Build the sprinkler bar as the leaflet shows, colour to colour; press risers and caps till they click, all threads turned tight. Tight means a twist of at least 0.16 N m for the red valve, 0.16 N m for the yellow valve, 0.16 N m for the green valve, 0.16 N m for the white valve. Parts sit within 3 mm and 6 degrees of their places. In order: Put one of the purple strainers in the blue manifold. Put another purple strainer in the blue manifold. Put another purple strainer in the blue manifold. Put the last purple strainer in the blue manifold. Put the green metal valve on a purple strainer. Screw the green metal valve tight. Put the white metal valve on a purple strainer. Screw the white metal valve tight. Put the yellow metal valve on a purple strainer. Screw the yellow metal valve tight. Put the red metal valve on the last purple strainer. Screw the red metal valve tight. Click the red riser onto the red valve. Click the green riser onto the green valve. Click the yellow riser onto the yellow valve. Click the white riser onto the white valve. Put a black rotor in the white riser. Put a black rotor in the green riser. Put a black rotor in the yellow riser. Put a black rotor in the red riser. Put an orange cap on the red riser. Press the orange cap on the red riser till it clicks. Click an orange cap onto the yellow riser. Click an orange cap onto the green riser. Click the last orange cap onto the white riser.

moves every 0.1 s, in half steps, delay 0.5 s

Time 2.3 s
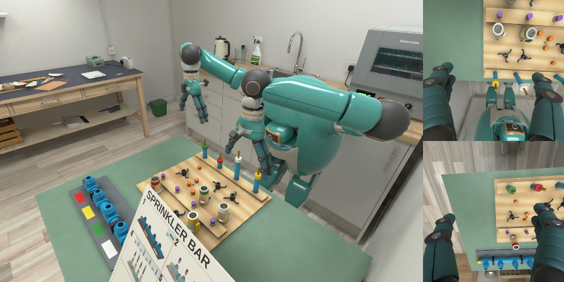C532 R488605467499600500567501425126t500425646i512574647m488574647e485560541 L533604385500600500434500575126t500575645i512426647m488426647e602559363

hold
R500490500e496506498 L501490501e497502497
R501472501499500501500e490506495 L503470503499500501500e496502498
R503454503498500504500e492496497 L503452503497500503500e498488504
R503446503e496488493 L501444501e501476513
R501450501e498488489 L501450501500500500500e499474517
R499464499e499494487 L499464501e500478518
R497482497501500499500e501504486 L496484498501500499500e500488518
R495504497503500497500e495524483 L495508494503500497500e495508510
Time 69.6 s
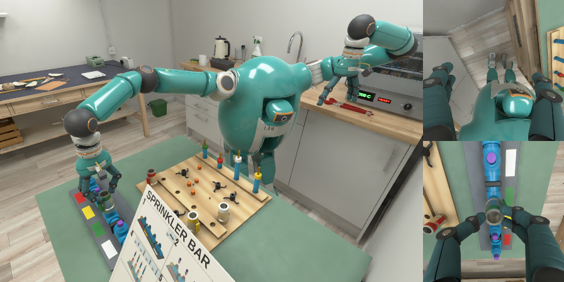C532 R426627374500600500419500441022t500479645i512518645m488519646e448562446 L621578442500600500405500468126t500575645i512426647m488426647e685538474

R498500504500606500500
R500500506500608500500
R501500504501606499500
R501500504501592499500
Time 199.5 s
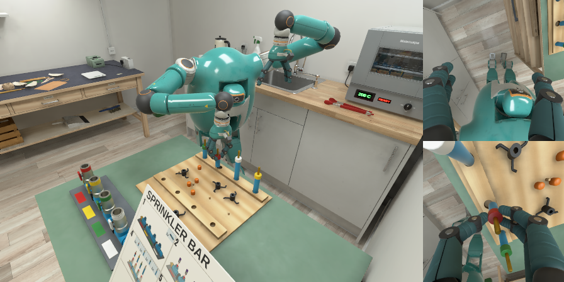C532 R514638440495600497408495461015t500484644i512516646m488517646e445589459 L577578495500600500406500467126t500575645i512426647m488426647e641538528

R398470475e443460550
R397476477e450464549
R399474477
R398470475
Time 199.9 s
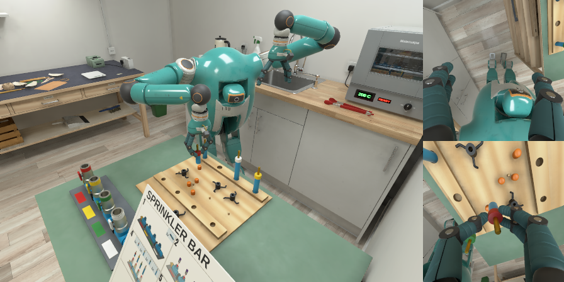C532 R489630434495600497408495461015t500484644i512516646m488517646e425579469 L577578495500600500406500467126t500575645i512426647m488426647e641538528

R397474477
R398474475
R398474475500498500500
R398476475
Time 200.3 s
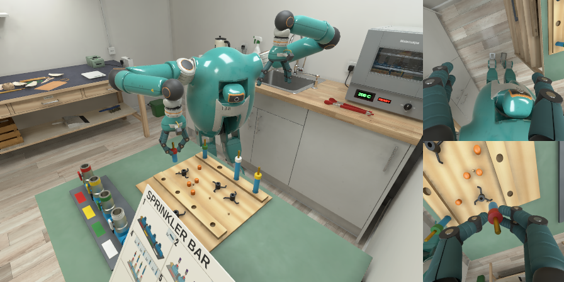C532 R467623429496600497408495460015t500484644i512516646m488517646e414570480 L577578495500600500406500467126t500575645i512426647m488426647e641538528

R399476477
R397476477499500501500
R398474475
R399476477
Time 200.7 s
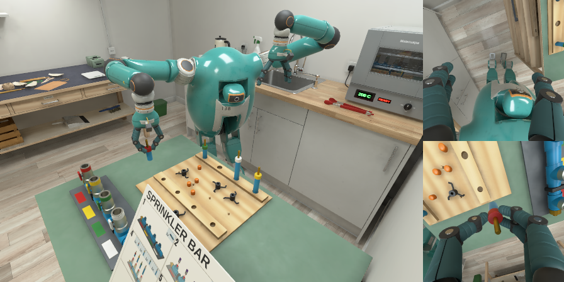C532 R447618424496600497408495460015t500484644i512516646m488517646e409565487 L577578495500600500406500467126t500575645i512426647m488426647e641538528

R406478479
R415480479499498501500
R434484483
R453490489
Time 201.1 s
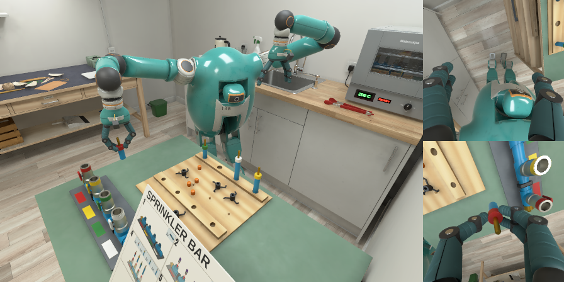C532 R421612417496600497409495460015t500484644i512516646m488517646e407562492 L577578495500600500406500467126t500575645i512426647m488426647e641538528

R475496493
R493498498
hold
hold
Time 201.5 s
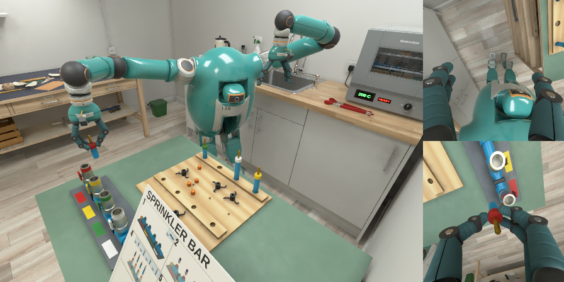C532 R403608413496600497409495459015t500484644i512516646m488517646e409564488 L577578495500600500406500467126t500575645i512426647m488426647e641538528

R495512488500500503500
R490522480501500504500
R491526481501500504500
R494520487
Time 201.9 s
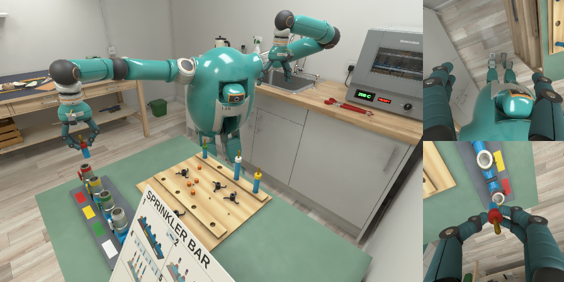C532 R399607412495600497409494459015t500484644i512516646m488517646e409564487 L577578495500600500406500467126t500575645i512426647m488426647e641538528

R496514496t500513495i500490497m500487495
R499510499
R499510501
R500512503
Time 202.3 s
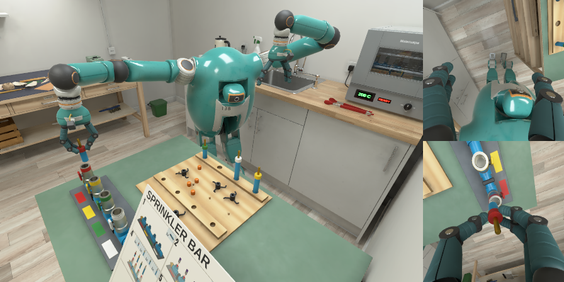C532 R398610409493600497409493459015t500484644i512516646m488517646e411566484 L577578495500600500406500467126t500575645i512426647m488426647e641538528

R499512501
R500510500
R501506499
hold
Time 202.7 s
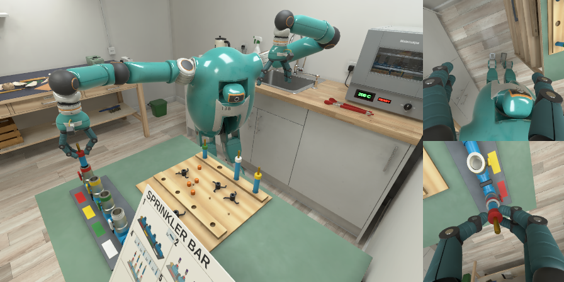C532 R397614408493600497409492459015t500484645i512516646m488517646e412568483 L577578495500600500406500467126t500575645i512426647m488426647e641538528

R500500500
hold
R500502500t500517493i500487495m500484494
R500508500t500528485i500479490m500476489
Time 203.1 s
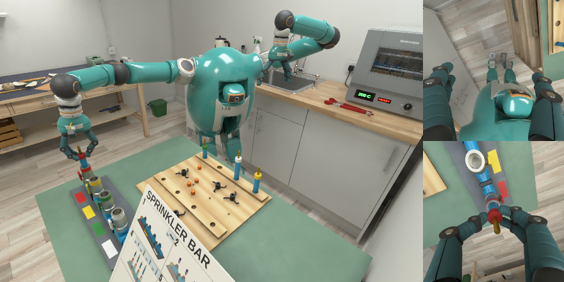C532 R397616408493600497409492459015t500484645i512516646m488517646e411569484 L577578495500600500406500467126t500575645i512426647m488426647e641538528

R500514500t500532481i500475488m500472486
R500516500t500532481i500474488m500472486
R500518500
R500520500t500527485i500478490m500475488e499496501
R500520500t500522489i500483493m500479491e499498501
R500526500t500524488i500481492m500478490
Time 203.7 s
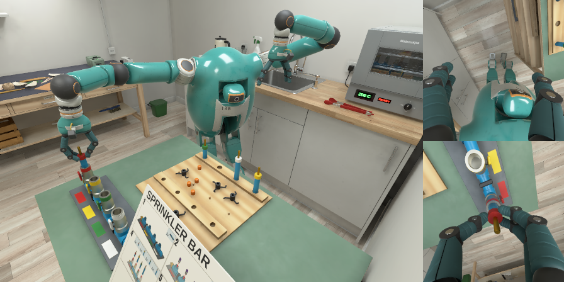C532 R397617408493600497409492459014t500485644i512515646m488516646e411569484 L577578495500600500406500467126t500575645i512426647m488426647e641538528

R500534500t500527485i500478490m500475488
R499542499t500531482i500475488m500474488
R499548499t500532481i500474488m500472488
R499548499m500472488
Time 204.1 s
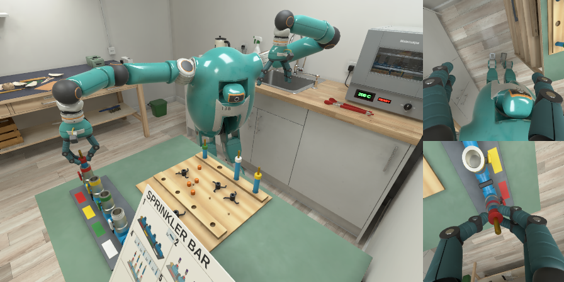C532 R397620408493600497409492459013t500485644i512515646m488516646e410569484 L577577496500600500406500467126t500575645i512426647m488426647e641538529

Rt500530482
hold
hold
R497532497
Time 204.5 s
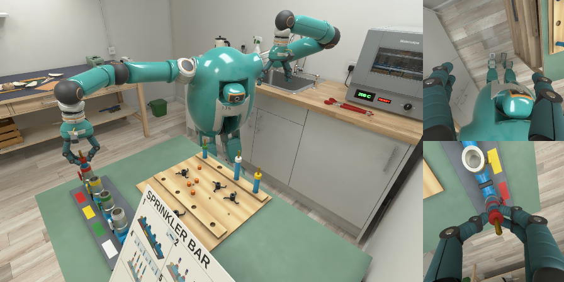C532 R397621409492600495409491459013t500486643i512516645m488517645e410569485 L578578496500600500406500467126t500575645i512426647m488426647e641538529

R497518497
R499504499
R499492499
R499492499
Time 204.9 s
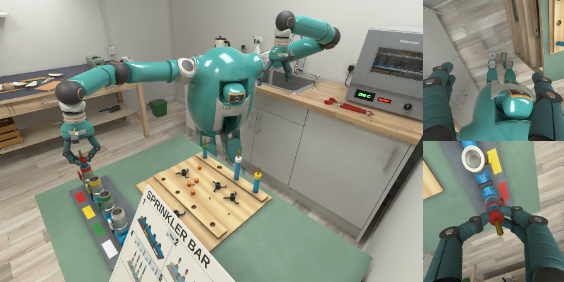C532 R398621409492600495409490459013t500487643i512516645m488517645e410569485 L578578496499600500406500467126t500575645i512426647m488426647e641538528

hold
R500494500t500532480m500473487
hold
hold
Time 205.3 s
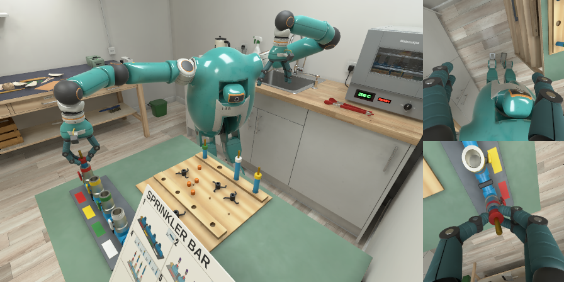C532 R397621408492600497409492459013t500486643i512515645m488517646e410569484 L577578495500600501406500467126t500575645i512426647m488426647e641538528

R500496500t500518492i500487495m500486495
R500500500t500501500i500499500m500499500
Rt500499500i500501500m500501500
Rt500498500i500503500m500503500
Rt500497499i500503499m500503499
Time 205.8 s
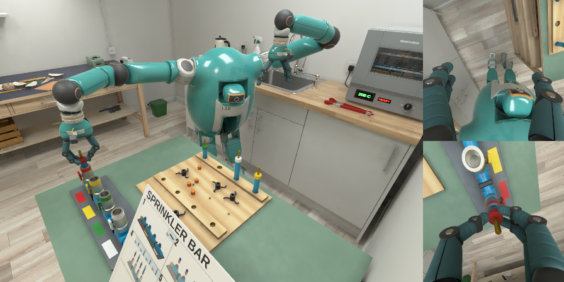C532 R397620408493600497409492459014t500485644i512515646m488516646e410569484 L577577495500600500406500467126t500575645i512426647m488426647e641538529

Rt500495500i500506500m500505500
Rt500493500i500506500m500505500
Rt500495501i500505501
hold
hold
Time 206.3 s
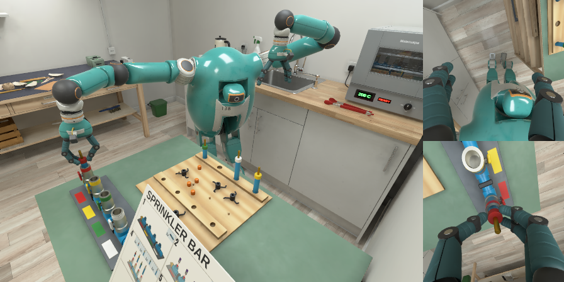C532 R397620408493600497409492459020t500481644i512518646m488519646e411569484 L577578495500600500406500467126t500575645i512426647m488426647e641538529

hold
R500502500
hold
R500502500
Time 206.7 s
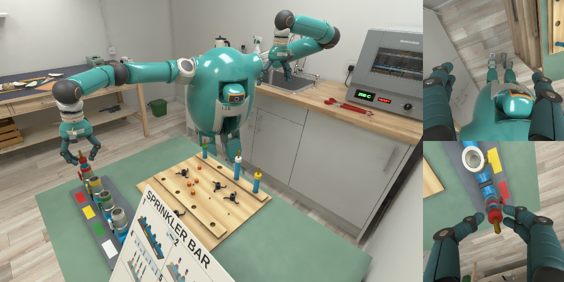C532 R397620408493600497409492459032t500475645i512524647m488524646e411569484 L577578495500600500406500467126t500575645i512426647m488426647e641538528

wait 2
R500474500
R504448502t500499500i500501500m500501500
R515432508
R529434515
R555460526
R581490538501498499500
R592506544
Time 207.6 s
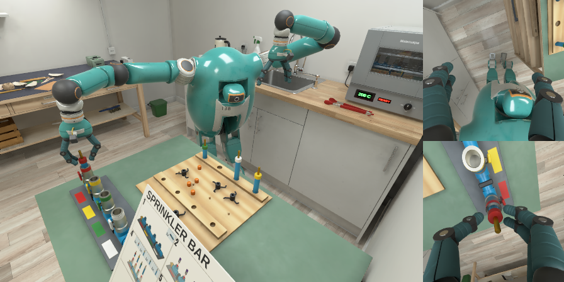C532 R397617408493600497409492459032t500475645i512524647m488524646e411568484 L577578495500600500406500467126t500575645i512426647m488426647e641538528

R595510544501498499500
R595514544
R592516544
R591516542500498497500
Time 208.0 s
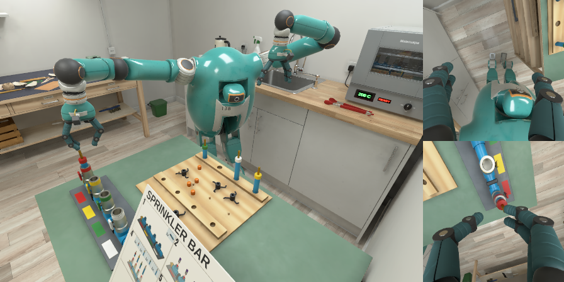C532 R404606412492600497409492459034t500474645i512525647m488525646e410564487 L577578495500600500406500467126t500575645i512426647m488426647e641538528

R592516544
R591518542503498497500
R591518542e508508482
R592520541501498499500e510510478
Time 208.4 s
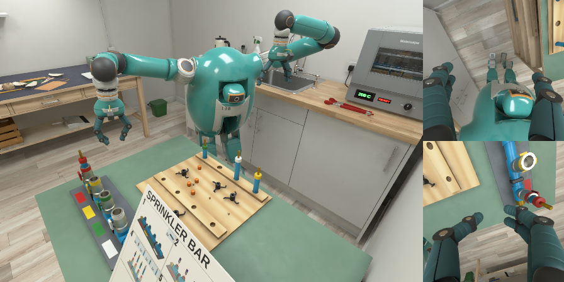C532 R425607422492600497410492457034t500474645i512525647m488525646e406559494 L577578495500600500406500467126t500575645i512426647m488426647e641538528

R592520544
R591520542500498497500
R590522541
R590522541501498499500
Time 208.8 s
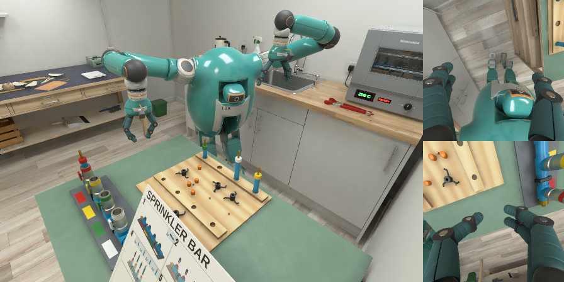C532 R445611431493600497410493456034t500474645i512525647m488525646e406559494 L577578496500600500406500467126t500575645i512426647m488426647e641538528

R590524541
R590526541501498499500
R587528541
R580532539
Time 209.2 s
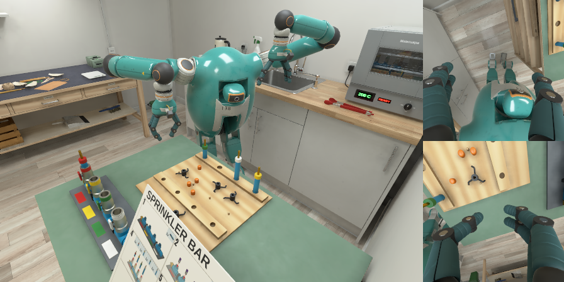C532 R465615441494600497411493455034t500474645i512525647m488525646e409563488 L577578496500600500406500467126t500575645i512426647m488426647e641538529

R569532533501498499500
R551530524
R532526515
R514516507
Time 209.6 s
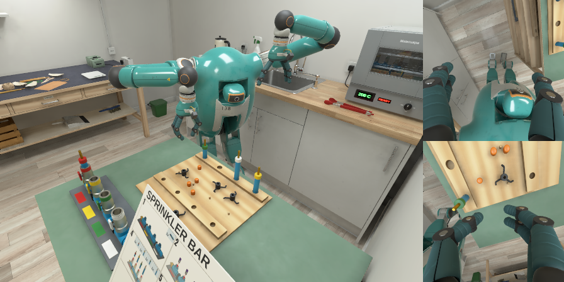C532 R488621452495600498412494453034t500474645i512525647m488525646e421574473 L577578495500600500406500467126t500575645i512426647m488426647e641538529

hold
hold
hold
hold
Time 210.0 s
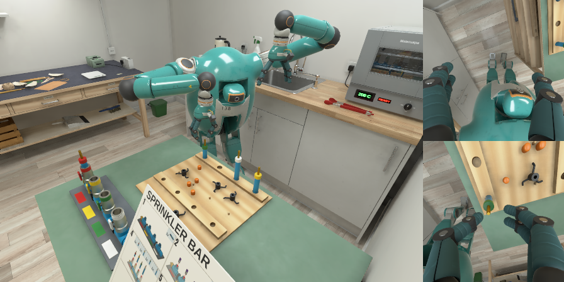C532 R501628458495600498412495453034t500474645i512525647m488525646e430580466 L577578495500600500406500467126t500575645i512426647m488426647e641538529

hold
R499498499
hold
hold
hold
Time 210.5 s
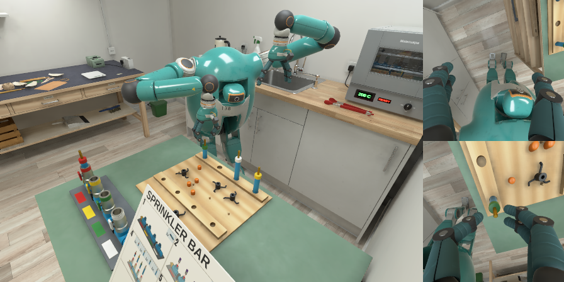C532 R502629459495600498412495452034t500474645i512525647m488525646e431581465 L577578495500600500406500467126t500575645i512426647m488426647e641538529

R500522500499500501500
R497544500
R499546501
R500536500499500499500t500503500i500496500m500496500
R500522500t500510500i500490500m500489500
R500510500t500504499i500497499m500497499
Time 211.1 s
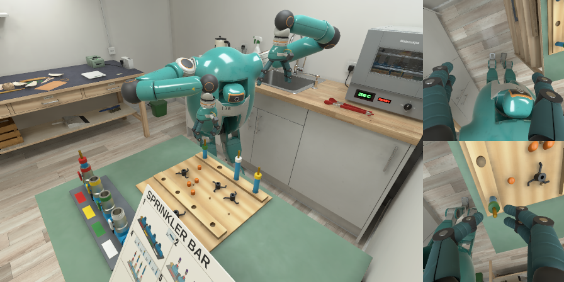C532 R502629459495600498412495453034t500474645i512525647m488525646e431581466 L577578495500600500406500467126t500575645i512426647m488426647e641538529

Rt500501500i500498500m500498500
Rt500501500i500499500m500499500
Rt500507499i500494499m500494499
Rt500502500i500497500m500498500
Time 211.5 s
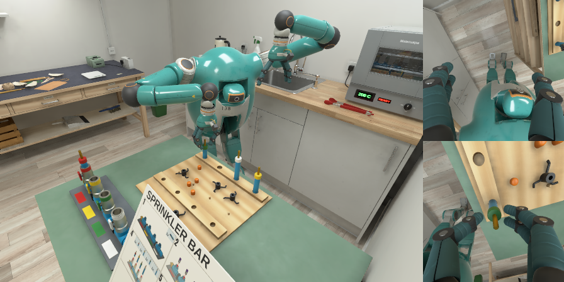C532 R502638459495600497412494453031t500476645i512523647m488523646e430585466 L577578495500600500406500467126t500575645i512426647m488426647e641538529

Ri500499500
Rt500505498i500497499m500495499
Rt500512496i500492497m500491497
Rt500515494i500489496m500488496
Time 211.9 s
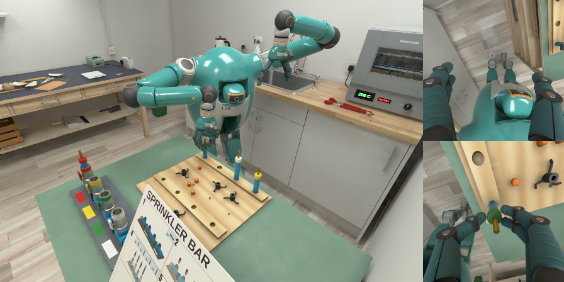C532 R502639459495600497412495453022t500480645i512519647m488519646e430585466 L577578495500600500406500467126t500575645i512426647m488426647e641538529

R500496500t500510496i500492497m500491497
R496478498t500509497i500493498
R485458495
R457454482
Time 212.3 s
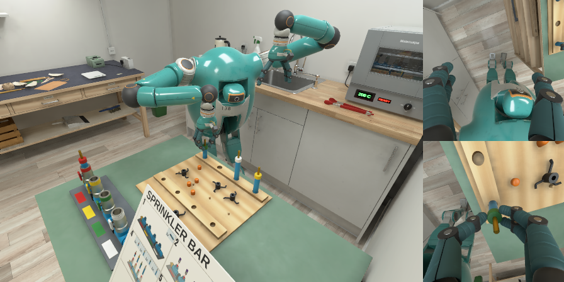C532 R502639459495600497412495453018t500482645i512517646m488518646e430585466 L577578495500600500406500467126t500575645i512426647m488426647e641538529

R428460470
R416468465
R412472463
R410476462
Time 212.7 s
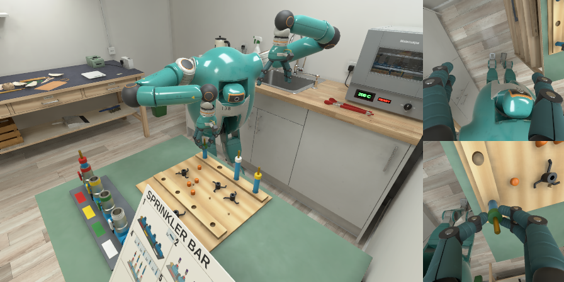C532 R501637459495600497412495453016t500484644i512516646m488517646e429584466 L577578495500600500406500467126t500575645i512426647m488426647e641538529

R410478462
R413478462
R412480463
R419484465
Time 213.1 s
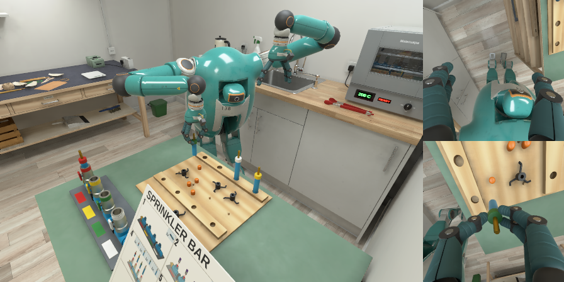C532 R486628452495600497412495453016t500483645i512515646m488517646e415573478 L577578495500600500406500467126t500575645i512426647m488426647e641538529

R428484470
R445488477499500501500
R461492483
R481496490
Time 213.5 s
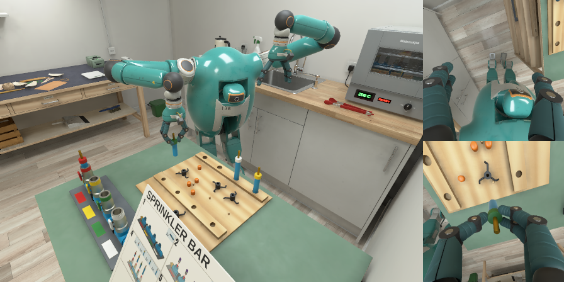C532 R466623443495600497412495453016t500483645i512515646m488517646e407563490 L577578495500600500406500467126t500575645i512426647m488426647e641538529

hold
hold
hold
hold
